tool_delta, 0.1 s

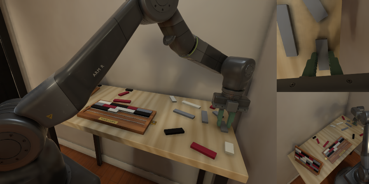R 343 323 471, 0 100 0, 94 0 -35, 23. Base. Camera 342, 0 37 93, 100 0 0

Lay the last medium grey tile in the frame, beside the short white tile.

R500500495500500501491 B500500500
